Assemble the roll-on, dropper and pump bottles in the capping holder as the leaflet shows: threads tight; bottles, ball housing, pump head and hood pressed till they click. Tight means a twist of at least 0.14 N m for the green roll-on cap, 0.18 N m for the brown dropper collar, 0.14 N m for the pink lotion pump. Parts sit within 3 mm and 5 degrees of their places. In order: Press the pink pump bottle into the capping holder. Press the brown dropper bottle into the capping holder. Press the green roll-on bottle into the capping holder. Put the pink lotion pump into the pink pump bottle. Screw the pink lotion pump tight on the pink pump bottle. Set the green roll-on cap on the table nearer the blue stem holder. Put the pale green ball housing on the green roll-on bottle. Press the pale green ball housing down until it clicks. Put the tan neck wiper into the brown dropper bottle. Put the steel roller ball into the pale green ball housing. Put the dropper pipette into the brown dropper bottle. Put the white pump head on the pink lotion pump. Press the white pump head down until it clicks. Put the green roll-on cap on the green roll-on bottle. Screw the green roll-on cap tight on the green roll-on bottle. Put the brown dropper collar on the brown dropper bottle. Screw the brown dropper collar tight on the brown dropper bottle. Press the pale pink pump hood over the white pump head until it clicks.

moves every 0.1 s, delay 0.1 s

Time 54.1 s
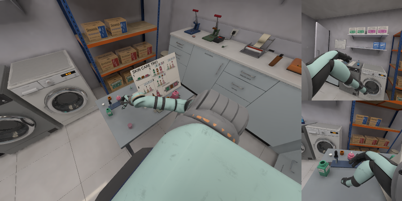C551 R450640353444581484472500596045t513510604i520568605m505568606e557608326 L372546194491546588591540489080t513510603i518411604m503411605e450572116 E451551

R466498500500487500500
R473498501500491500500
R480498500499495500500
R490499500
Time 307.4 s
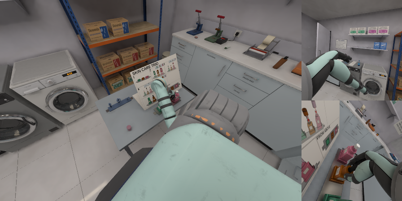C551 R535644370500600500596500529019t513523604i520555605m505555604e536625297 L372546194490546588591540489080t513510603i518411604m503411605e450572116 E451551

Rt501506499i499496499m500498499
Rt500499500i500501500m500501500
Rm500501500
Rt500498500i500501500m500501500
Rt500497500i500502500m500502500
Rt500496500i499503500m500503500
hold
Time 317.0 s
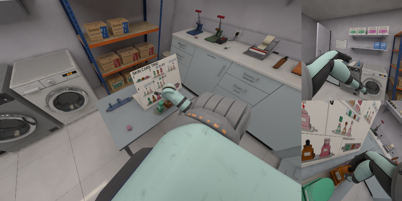C551 R535644370500600500547500588019t513524604i521556606m505556605e577613298 L372546194491546588591540489080t513510603i518411604m503411605e450572116 E451551

R499499500500515500500i497484495m499486495
R499499500500520500500t503524490m500487495e468517498
R499499500500521500500
R499499500499520499500
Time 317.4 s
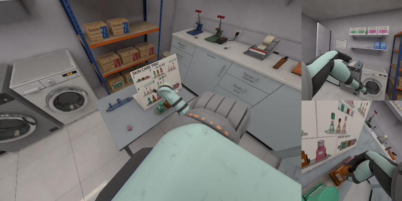C551 R534644370499600500563500578018t510524604i521555606m504555605e568618297 L372546194490546588591540489080t513510603i518411604m503411605e450572116 E451551

R500499499499520499500
R500499499500521500500t509524491i497486495m500486494
R500499498500521500500
R500499497500514499500t513524490m499485493
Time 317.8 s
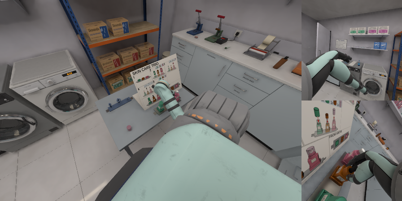C551 R534644370499600500585501553017t506525603i522553605m506556606e552623296 L372546194491546588591540489080t513510603i518411604m503411605e450572116 E451551

hold
Rt515524491m498483493
hold
Rt513519493i496489496m500487495
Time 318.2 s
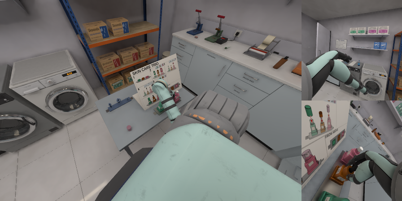C551 R534644370500600500589500546016t506526603i522553605m504556605e546624296 L372546194491546588591540489080t513510603i518411604m503411605e450572116 E451551

Rt504507499i498495499m501496499
Rt499499500i499500500m501501500
R500499499t499499500i499500500m500502500
Rt499498500i500500499m500503500
Rt500498500i500501500m500503500
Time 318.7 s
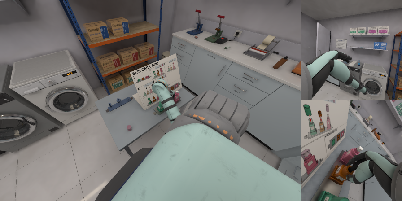C551 R534644370500600500589500546020t505524603i523556606m505558606e546624296 L372546194491546588591540489080t513510603i518411604m503411605e450572116 E451551

Rt501494500i500504499m500505500
Rt504492500i498508499m500506499
Rt505493501i498508499m500503500
Rt505496501i498504500
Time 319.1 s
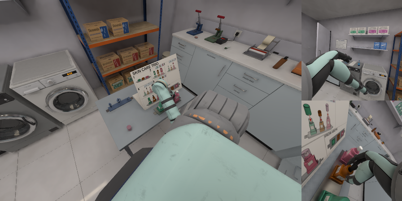C551 R534644370500600500589500545029t506520603i523560605m505562606e546624296 L372546194491546588591540489080t513510603i518411604m503411605e450572117 E451551

Rt504498501
Ri499499500
Ri499499500
hold
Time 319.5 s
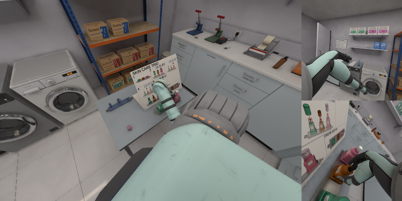C551 R534644370500600500589500545036t512515605i520563605m505564606e545624296 L372546194491546588591540489080t513510603i518411604m503411605e450572117 E451551

hold
hold
hold
R501499502
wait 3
R500488500e496500503
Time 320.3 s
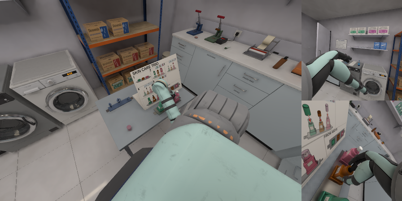C551 R535644370500600500589500545036t512515605i520563605m505564606e545624296 L372546194491546588591540489080t513510603i518411604m503411605e450572117 E451551

R500476500t501497500i500503500m501502499e488500504
R496466498500498501500t501496500i500504500m501504499e479501504
R491462494501495501500
R484471489503489501500m500503500
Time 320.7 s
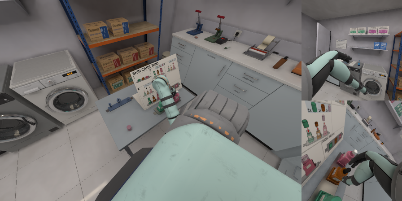C551 R534637370500600500589500546038t513514605i520565605m505564605e540624298 L372546194491546588591540489080t513510603i518411604m503411605e450572117 E451551

R479484485504485502500t500499500
R478495483504483503500
R479500484504482503500
R480503485503481503500e532498491
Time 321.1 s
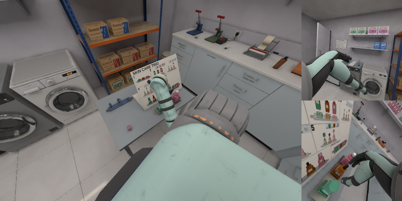C551 R526627363496600506577500563043t513511605i520567605m505568605e541625293 L372546194491546588591540489080t513510603i518411604m503411605e450572117 E451551

R479504485502482504500e536496495
R479505486502482505500e536493497
R479506486502482505500e536491499
R479507485502481505500e536489502
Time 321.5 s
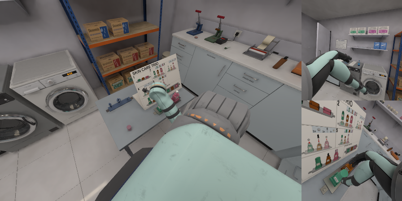C551 R516628357489599508557499582044t513511605i520567605m505568605e555624291 L372546194491546588591540489080t513510603i518411604m503411605e450572117 E451551

R479507485502481506500e534488505
R479506485501482506500e531487508
R479506486501482506500
R479506486501481506500
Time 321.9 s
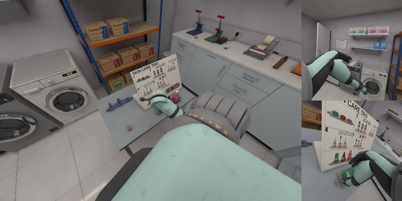C551 R508631350481598508536499593044t513511605i520567605m505568605e569619293 L372546194491546588591540489080t513510603i518411604m503411605e450572117 E451551

R479506486500481506500
R479506486500482505500
R479506487500482505500
R479506487499481506500e514485516
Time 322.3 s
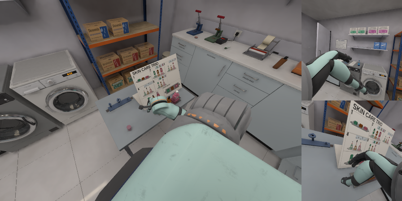C551 R497634343471596502506500600044t513511605i520567605m505568605e577613298 L372546194491546588591540489080t513510603i518411604m503411605e450572117 E451551

R479506487499481506500e512485517
R479507487498482506500e507488517
R478507487498482506500e504490517
R478507487498482506500
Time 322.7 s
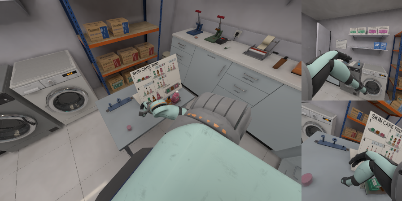C551 R487637336464593492478500598044t513511605i520567605m505568605e581608304 L372546194491546588591540489080t513510603i518411604m503411605e450572117 E451551

R479508487498482505500
R480509488497481505500
R480510489497481505500
R481512490497482505500
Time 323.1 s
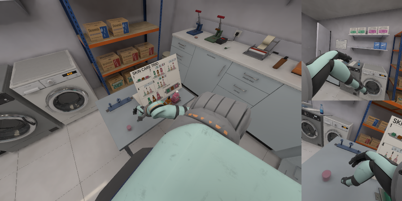C551 R479640330461590481456500590044t513511605i520567605m505568605e580604312 L372546194491546588591540489080t513510603i518411604m503411605e450572117 E451551

R483515491496483504500
R488517494497487503500
R492516497498492502500
R496509499499496501500
